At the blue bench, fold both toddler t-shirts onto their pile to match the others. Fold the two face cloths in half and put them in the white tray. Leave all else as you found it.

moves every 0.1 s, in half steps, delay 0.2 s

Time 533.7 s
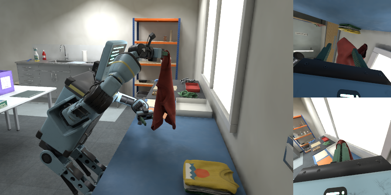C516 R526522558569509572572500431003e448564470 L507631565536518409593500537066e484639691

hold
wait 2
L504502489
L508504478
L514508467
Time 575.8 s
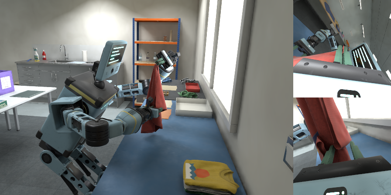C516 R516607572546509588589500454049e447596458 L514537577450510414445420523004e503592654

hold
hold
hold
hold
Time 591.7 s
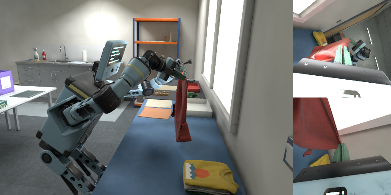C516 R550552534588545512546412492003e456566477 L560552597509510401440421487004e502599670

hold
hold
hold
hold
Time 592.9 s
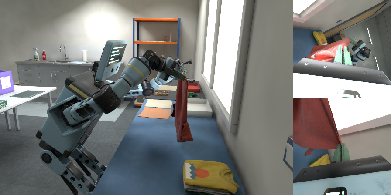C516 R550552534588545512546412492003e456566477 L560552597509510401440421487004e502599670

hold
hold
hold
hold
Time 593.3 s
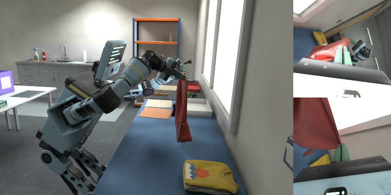C516 R550552534588545512546412492003e456566477 L560552597509510401440421487004e502599670

hold
hold
hold
hold
hold
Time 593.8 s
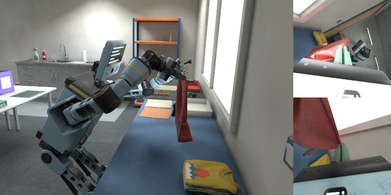C516 R550552534588545512546412492003e456566477 L560552597509510401440421487004e502599670

hold
hold
R502500500 L502500502
R510502500 L511502502500496500500
R523506502 L521504504500492502500
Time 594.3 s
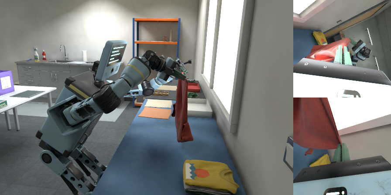C516 R550552534588545512546412492003e456566477 L560552597509510401440421487004e502599670

R536508506500500498500 L534510508501488504500
R544510508 L544512508499484504500
R546512508498502498500 L548512510499484506500
R546512508 L548512510499484506500
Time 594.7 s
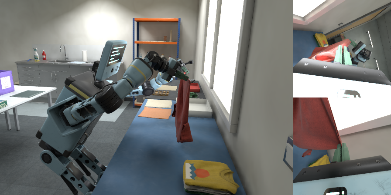C516 R554553535589545512546411492003e458567480 L565553597514510402442421483004e502598670

R546510506499500496500 L546510510499484504500e500490498
R546510506 L546512510499484504500
R546510508e518502531 L546510510499482504500
R544508508500500498500e516500532 L544510508499484506500
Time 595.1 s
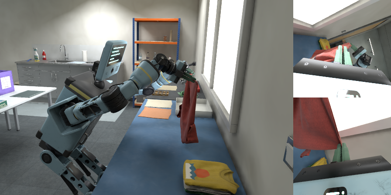C516 R565556536589544511545411493003e463568486 L575556599525510404447418478004e502597668

R536506506e513500526 L536508508499488504500
R525506504e512504520 L523506504500490502500
L513504502
hold
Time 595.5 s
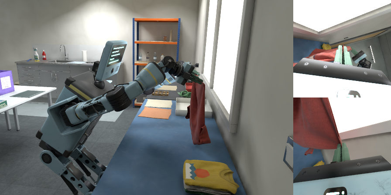C516 R574558538590543511544410493003e467569493 L585558601536510407453416473004e502595666

R500498500500500498500
L498498502
hold
hold
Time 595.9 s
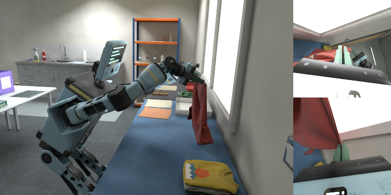C516 R576558538590542511543410493003e468569494 L586559601538511408454416472004e502594666

L500500500 E500505
E500524
E500553
E500579
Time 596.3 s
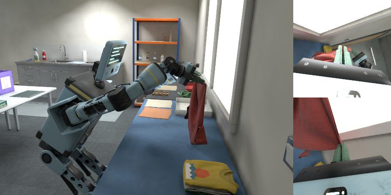C516 R576559538590542511543410493003e468570494 L586559601538511408454416471004e502594666

E500588
E500573
hold
hold
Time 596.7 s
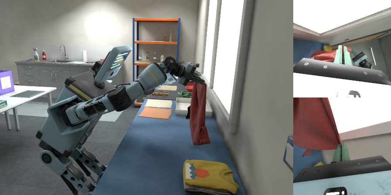C516 R576559538590542511543410493003e468570494 L586559601538511408454416471004e502594666

hold
hold
hold
hold
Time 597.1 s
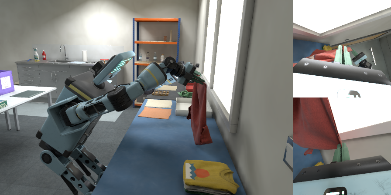C516 R576559538590542511543410493003e468570494 L586559601538511408454416471004e502594666

hold
hold
hold
hold
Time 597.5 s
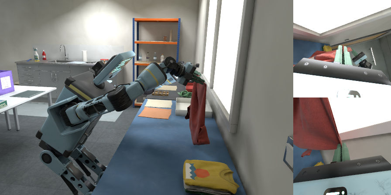C516 R576559538590542511543410493003e468570494 L586559601538511408454416471004e502594666

hold
hold
hold
hold
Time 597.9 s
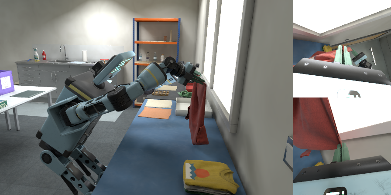C516 R576559538590542511543410493003e468570494 L586559601538511408454416471004e502594666

hold
hold
hold
hold
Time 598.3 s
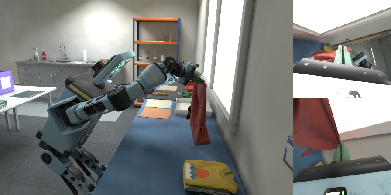C516 R576559538590542511543410493003e468570494 L586559601538511408454416471004e502594666

hold
hold
hold
hold
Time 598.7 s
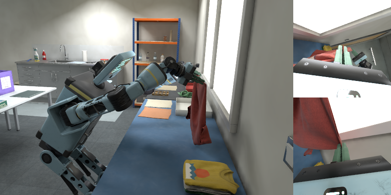C516 R576559538590542511543410493003e468570494 L586559601538511408454416471004e502594666

hold
hold
hold
hold
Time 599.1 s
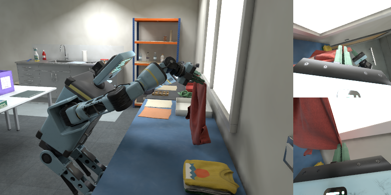C516 R576559538590542511543410493003e468570494 L586559601538511408454416471004e502594666

hold
hold
hold
hold
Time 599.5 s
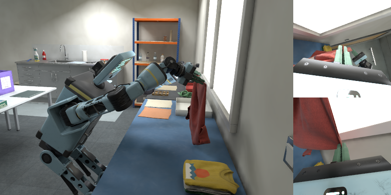C516 R576559538590542511543410493003e468570494 L586559601538511408454416471004e502594666

hold
hold
hold
hold
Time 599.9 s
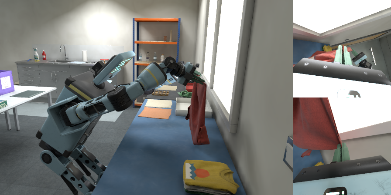C516 R576559538590542511543410493003e468570494 L586559601538511408454416471004e502594666

hold
hold
hold
hold
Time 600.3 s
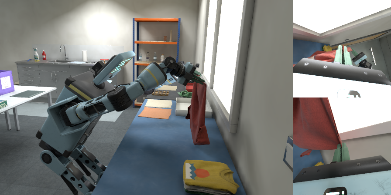C516 R576559538590542511543410493003e468570494 L586559601538511408454416471004e502594666

R486508501500500502500 L486508502500502500500
R470516503501500504500 L472516505502504500500
R458524505501500508500 L459524509504504497500
R451530509502500510500 L449530509504506497500
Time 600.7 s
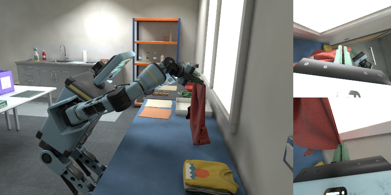C516 R575559539590543511544410493003e468570493 L585559601537511408454416472004e502596667

R447536510502500510500 L447536510504508497500
R449538509502500510500e482502469 L447536510506508497500
R450538507502500510500 L447538510506508497500e482532546
R449538509500500510500 L449540509506508499500
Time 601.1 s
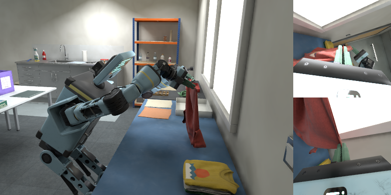C516 R563567541587549512550414492003e465572485 L574567603533513407451418471004e500606676

R451542509500500512500 L451542509508508499500
R452544507502500514500 L453544509508508499500
R455546508502500514500 L453544509508508501500
R455546508502500512500 L453544509508508501500
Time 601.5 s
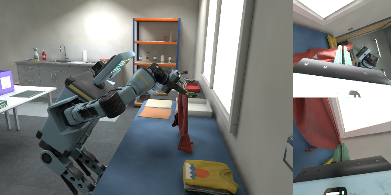C516 R552576542582555512556418491003e461573479 L563576605529517406448420470004e495613686

R455546508502500512500 L453546509508508501500
R456548506502500512500 L455548508508508501500
R457550508502500512500 L455548508508508501500e473516533
R456550506502500512500 L457548508508508501500e473516531
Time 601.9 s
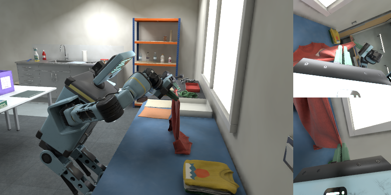C516 R543584544578561513562423489003e459576475 L554584607524522406447422468004e490619693

R457548508500500512500 L457548508508508501500e473516529
R457548508500500512500 L457548508508508501500e473512529
R455550508502500512500 L455548510508508501500
R456550506502500512500e492510487 L455548510508508501500
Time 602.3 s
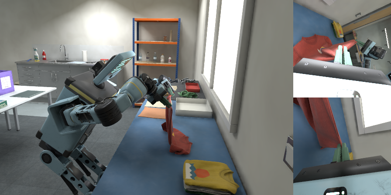C516 R533595545573567514569428488003e458579472 L544595608519528406445423466004e484623700

R456548506502500514500 L455548508510508500500
R455546508502500514500 L455548508511506502500
R455548508502500514500 L457546508509504504500
R457548508501500514500 L457546508509504504500
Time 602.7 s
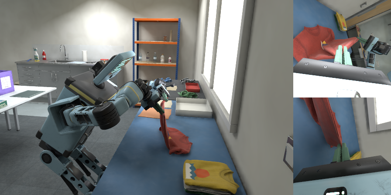C516 R522607547565574516576436487003e456582469 L533607610513535407443426464004e477626706

R457548508501500514500 L455548508509506504500
R455548508502500514500 L455548510509506504500
R454548506502500514500 L455548510509504504500
R456548506502500512500e497510494 L455548508509504504500e468492526
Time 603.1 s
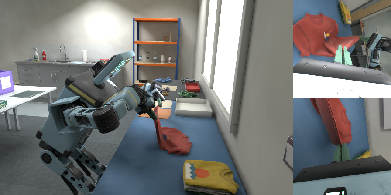C516 R513617549558580516581443487003e456585467 L524616612510540409445426461004e470627712

R457548508502500512500 L457548508509504504500e470490524
R457548508502500514500 L457548508509504504500e469492522
R456548506502500514500 L457546508509506504500e473490519
R456548506502500514500 L455546508509506504500
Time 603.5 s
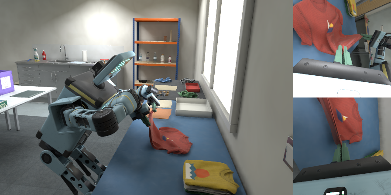C516 R502629551550585518587452485003e455588466 L513628614506547412446427458004e463626717

R455550508501500514500 L455546508509504504500
R457548508501500514500 L457544510509504504500
R457548508503500516500 L457544510509504504500
R456550506503500518500 L455542508511502504500
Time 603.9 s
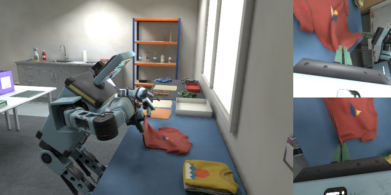C516 R492639552541589519591462485003e455593465 L503638615501552415447428455004e457624722

R454550506503500518500 L455542508511502504500
R455550508503500516500 L457540510511502504500
R457548508503500516500 L457540510511502504500
R459546507503500516500 L457540508511502504500
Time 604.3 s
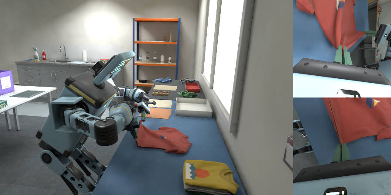C516 R484649554530593521595473484003e456599465 L494646617498558418448430451004e452621725

R466538504502500514500e501514504 L467530506509502503500
R476526502500500510500e503508504 L477520506
R488512502 L489510504502502502500
R496504501500500502500
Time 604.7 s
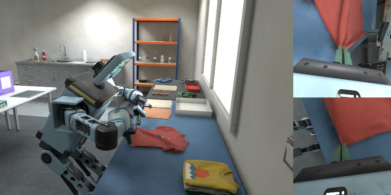C516 R475659555520595523597484484003e456605465 L486654618496563423449432447004e448618727

L500500500
hold
hold
R500500500500500500515 L500500502500500500514
hold
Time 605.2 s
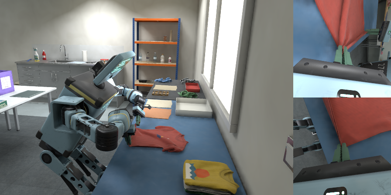C516 R473660555518596523598486483003e456605465 L484656618495564423450432447004e448617727

hold
hold
R500498500500500500514 L500500500500500500514
hold
